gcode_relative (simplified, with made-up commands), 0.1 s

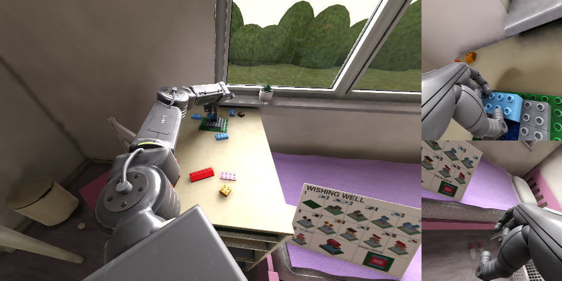R 420 -469 887, 0 0 -100, 99 14 0, 22, tips 14 15 90, 13 63 92, 5 37 62, -8 34 55, -18 33 50. L 525 661 862, 2 0 -100, -1 -100 0, 17, tips 15 -19 91, 14 -58 92, 5 -38 53, -8 -36 47, -18 -35 43. Base. Head 55 41. Camera 100 68 1299, 43 62 -66, 82 -57 0

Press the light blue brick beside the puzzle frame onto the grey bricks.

T1 G91 G1 X0.0 Y0.0 Z0.0 A0.0 B0.0 C0.0 S22.2
T2 G91 G1 X-1.1 Y-1.0 Z-1.1 A0.0 B0.0 C0.0 S1.3
